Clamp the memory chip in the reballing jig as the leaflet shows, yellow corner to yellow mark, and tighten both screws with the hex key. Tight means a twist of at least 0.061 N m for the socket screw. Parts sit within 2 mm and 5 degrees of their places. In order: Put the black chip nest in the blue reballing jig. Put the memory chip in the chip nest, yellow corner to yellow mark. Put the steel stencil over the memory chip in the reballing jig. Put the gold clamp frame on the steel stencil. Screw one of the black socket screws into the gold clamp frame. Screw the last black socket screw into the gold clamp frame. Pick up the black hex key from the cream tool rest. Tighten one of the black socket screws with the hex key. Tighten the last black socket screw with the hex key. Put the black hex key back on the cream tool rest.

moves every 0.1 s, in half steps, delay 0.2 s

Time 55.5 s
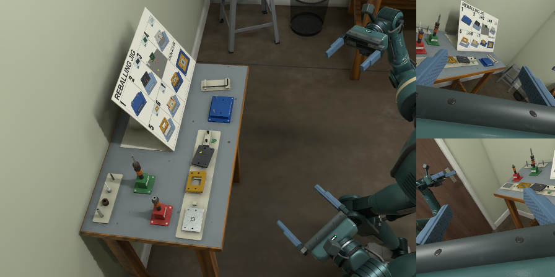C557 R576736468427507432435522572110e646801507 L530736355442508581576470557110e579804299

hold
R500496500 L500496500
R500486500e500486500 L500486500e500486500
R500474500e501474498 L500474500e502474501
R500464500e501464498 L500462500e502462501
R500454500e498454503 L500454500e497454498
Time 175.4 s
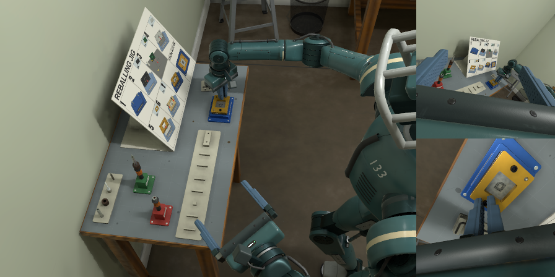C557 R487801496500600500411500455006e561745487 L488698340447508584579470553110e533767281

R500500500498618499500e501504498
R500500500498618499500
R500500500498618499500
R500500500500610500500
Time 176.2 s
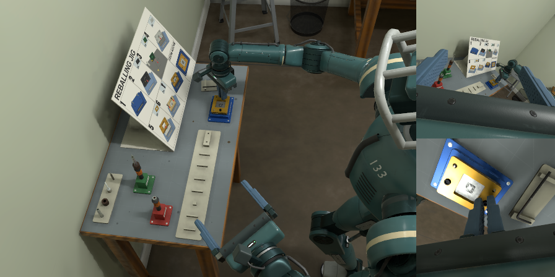C557 R487801496500600500443500582009e561748485 L488698340447508584579470553110e533767281

hold
R500500500500492500500
R500500500500450500500
R500500500502404501500
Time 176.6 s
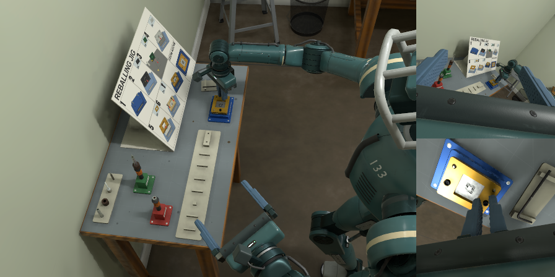C557 R487801496500600500442500582011e561748485 L488698340447508584579470553110e533767281

R500500500502386501500
R501500498500382500500
R500500500500382500500e499482509
R500500500502382501500
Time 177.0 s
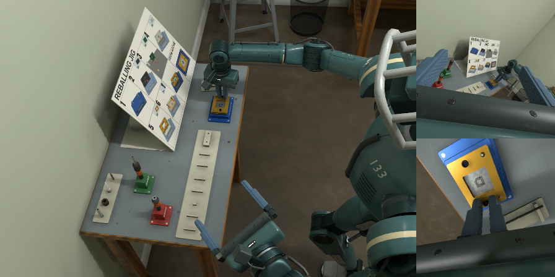C557 R487801496500600500401500514011e561747486 L488698340447508584579470553110e533767281

R502500501502384501500
R500500500500382500500
R500500500500384500500
R502500501502382501500
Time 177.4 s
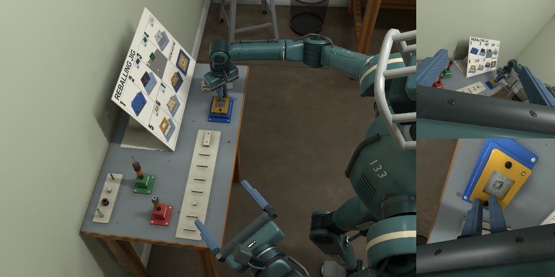C557 R487801496500600500420500440011e562744487 L488698340447508584580470553110e533767281

R502498501502382501500
R499498502502382501500
R497500501502380501500e497486505
R500500500502382501500
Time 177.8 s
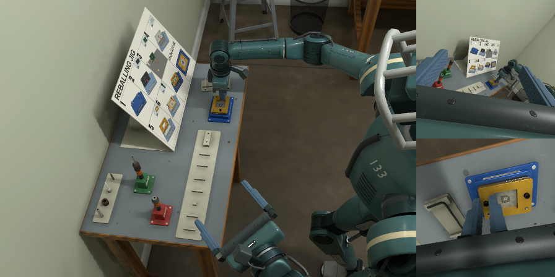C557 R487801496500600500497500400011e562743488 L488698340447508584580470553110e533767281

R500500500502384501500
R500500500500382500500
R500500500501382498500
R500500500502382501500
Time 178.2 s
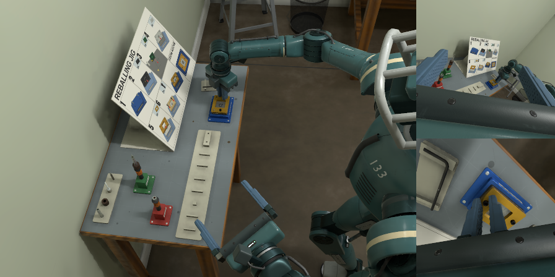C557 R487801496500600500583500444011e562740489 L488698340447508584579470553110e533767281

R500500500502382501500
R499500502502382501500
R498500499502382501500e499488504
R500500500502390501500
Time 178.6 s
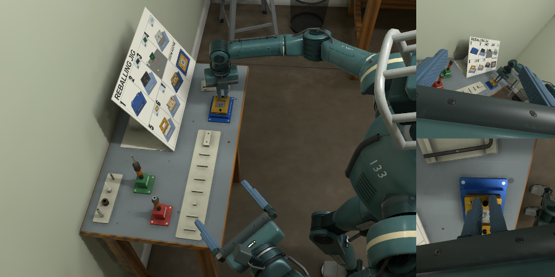C557 R487801496500600500598500519011e562739489 L488698340447508584580470553110e533767281

R500498500500432500500
hold
hold
hold
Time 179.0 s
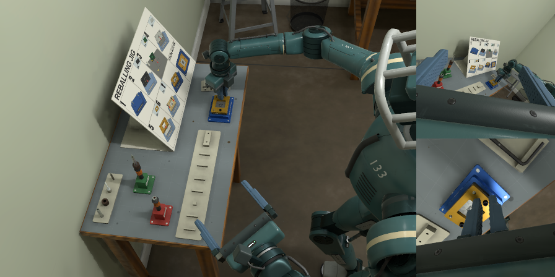C557 R487801496500600500567500574011e561737490 L488698340447508584579470553110e533767281

R500502500500500500488
hold
R500500500
hold
R500500500500526500500
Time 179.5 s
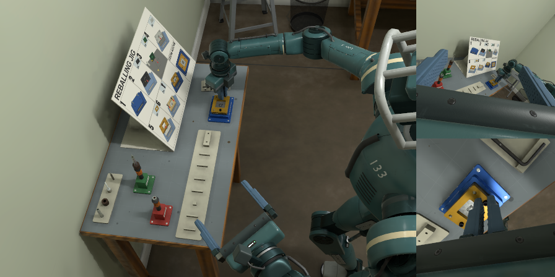C557 R487801496500600500567500574007e561738490 L488698340447508584579470553110e533767281

R500500500500570500500
R500500500500600500500
R500500500498608499500
R500500500498610499500
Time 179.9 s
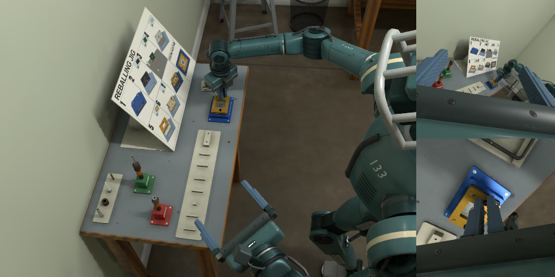C557 R487801496500600500583500556006e561738490 L488698340447508584579470553110e533767281

R500500500498612499500e501502498
R500500500500610500500
R500500500500610500500
R500500500498610499500
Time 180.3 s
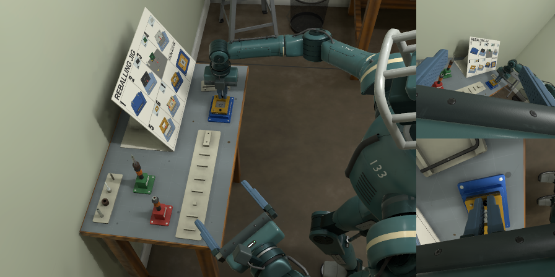C557 R487801496500600500594500465006e562740489 L488698340447508584579470553110e533767281

R500500500498612499500
R500500500498610499500
R500500500500610500500e503502499
R500500500500612500500
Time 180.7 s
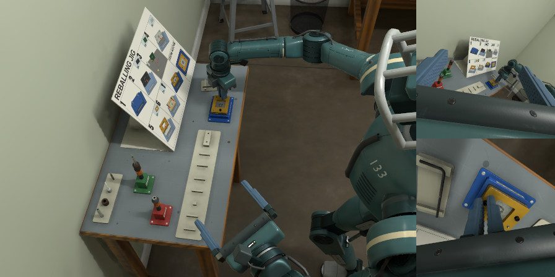C557 R487801496501600500547500412006e561741488 L488698340447508584579470553110e533767281

R500500500497612501500
R500500500497608501500
R500500500498610499500
R500500500498612499500
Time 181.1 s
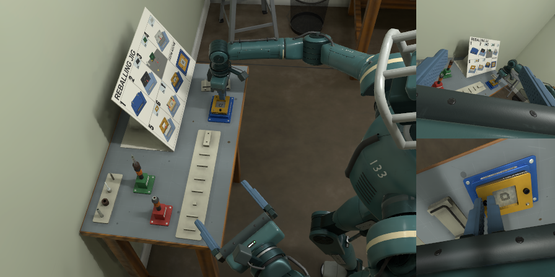C557 R487801496500600500465500406006e562743488 L488698340447508584579470553110e533767281

R500500500500610500500
R500500500500610500500e501506498
R500500500498610499500
R500500500498610499500
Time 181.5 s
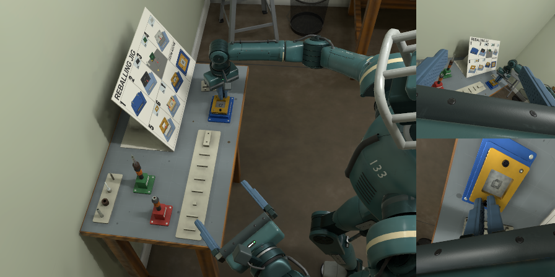C557 R487801496500600500403500474006e562745487 L488698340447508584579470553110e533767281

R500500500498610499500
R500500500498610499500
R500500500500610500500e501508496
R500500500500584500500
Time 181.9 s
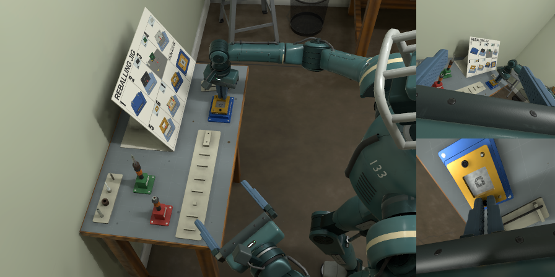C557 R487801496500600500411500545006e561747485 L488698340447508584579470553110e533767281

R500500500500540500500
hold
hold
R500500500500500500514
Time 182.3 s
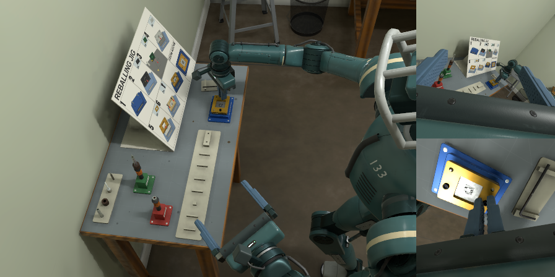C557 R487801496500600500451500587006e561749485 L488698340447508584579470553110e533767281

R500500500500500500505
hold
hold
R500498500500498500500
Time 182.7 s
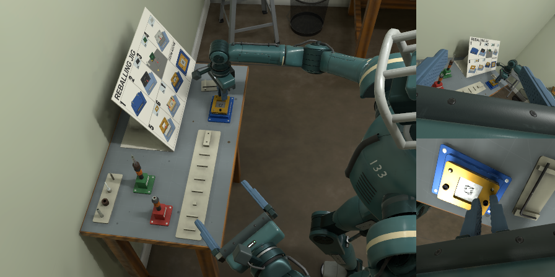C557 R487801496500600500452500588011e561749485 L488698340447508584579470553110e533767281

R499486502502492501500
R499472504503480502512
R498474511511454502500
R497486515516428501500
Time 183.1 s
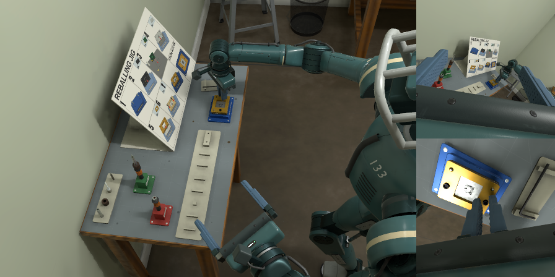C557 R487800496499600500450499586011e561748485 L488698340447508584579470553110e533767281

R497496515519418501500
R498498518520416499500
R498498518522416496500e510486514
R496498517523416491500e510482514
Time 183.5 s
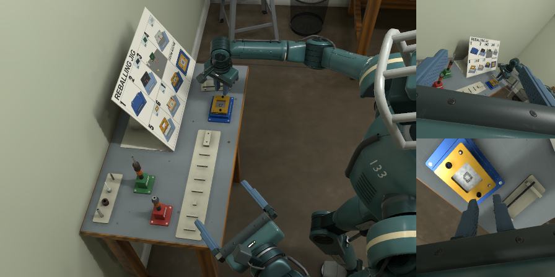C557 R486796499496599510416491553023e563746487 L488698340447508584579470553110e533767281

R497500515524418490500
R496500517525418488500
R496500517525418485500
R496500517527418482500
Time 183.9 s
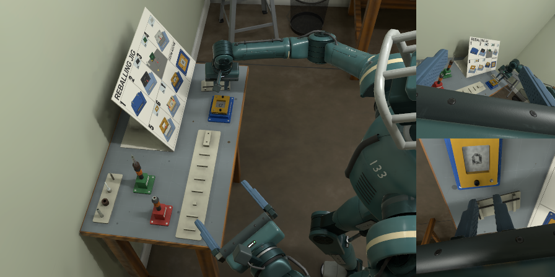C557 R486796503490597524402494483023e566742491 L488698340447508584579470553110e533767281

R496502517528420480500
R498502518529420479500
R498502518530422474500
R496504517531426473500
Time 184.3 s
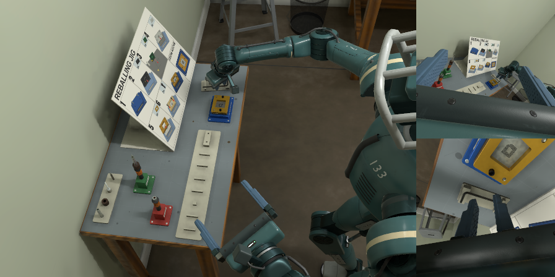C557 R485796506486593534425513435023e567741492 L488698340447508584579470553110e533767281

R496510517532428471500e499486504
R497516515529434472500
R499526509518458481500
R499532504507482493500
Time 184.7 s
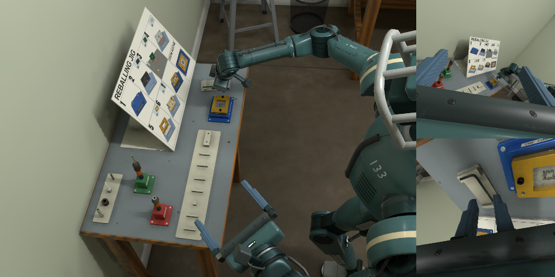C557 R484798511481586547484545412023e568738493 L488698340447508584579470553110e533767281

R500522500
R500508500500500500500
hold
hold
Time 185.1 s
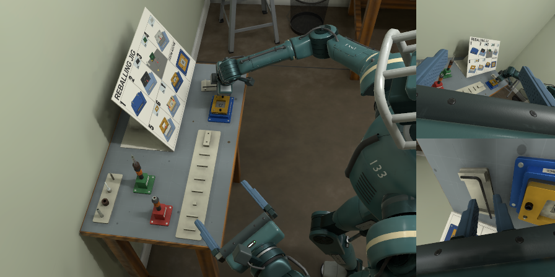C557 R484803511479585549499550413023e568740493 L488698340447508584579470553110e533767281

hold
R497508508500500500486
R495518514500498500500
R495520514
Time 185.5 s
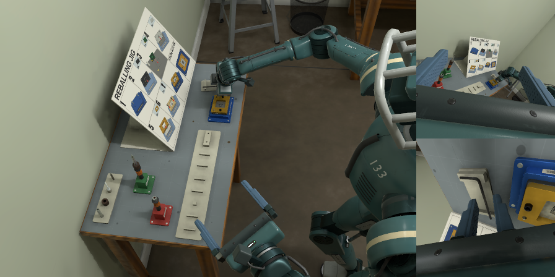C557 R484803512479585549499550413023e568740492 L488698340447508584579470553110e533767281

R496514509
R498506506
hold
hold
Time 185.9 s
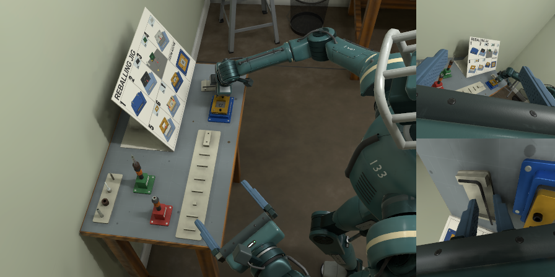C557 R483807514479585549500550413017e567741491 L488698340447508584579470553110e533767281

R500500500500500500491
hold
hold
hold
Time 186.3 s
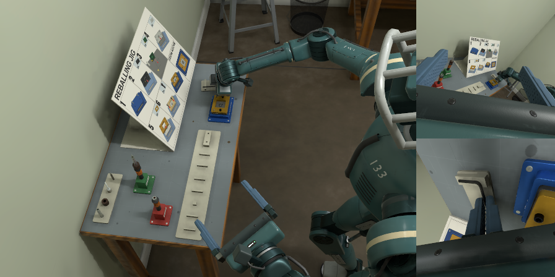C557 R483807514479585549500550413003e567741491 L488698340447508584579470553110e533767281

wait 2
R500490500
R500478500
R500458500497504505500
R502444497494510513500
R503446492485524533500
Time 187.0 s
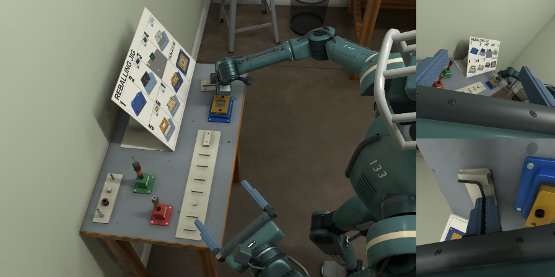C557 R483805514479585549500550413003e567740492 L488698340447508584579470553110e533767281

R503460488472540551500
R506474487464548560500
R506480487460548562500
R505482486455546559500
